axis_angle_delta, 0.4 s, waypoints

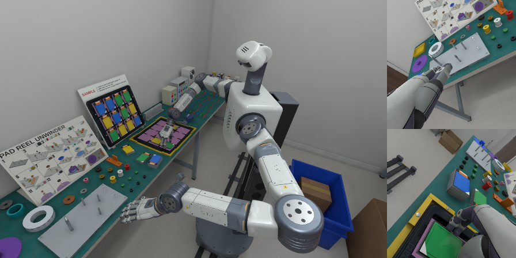R 465 -242 21, 2 0 -100, 47 88 1, 55, tips 15 9 124, 24 79 125, 7 79 125, -10 42 59, -22 40 53. L 460 399 172, 0 0 -100, -97 26 0, 29, tips 56 -104 74, 27 -144 97, 4 -153 102, -18 -145 97, -40 -124 84. Base. Camera 347 797 854, -5 -83 -55, -100 2 6

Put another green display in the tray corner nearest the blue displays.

right position: 0.0 -0.1 -0.1; rotation: 0.01 -0.72 -0.70 0.1; gripper: 5.2; thumb: -0.1 0.0 0.0; index: 0.0 -0.1 0.0; middle: 0.0 -0.1 0.0; ring: 0.0 0.0 0.0; little: 0.0 0.0 0.0
left position: 0.0 0.0 0.0; gripper: 2.9; thumb: 0.0 0.1 0.0; index: 0.0 0.0 0.0; ring: 0.0 0.1 0.1; little: 0.0 0.0 0.0
base: 0.0 0.0 0.0
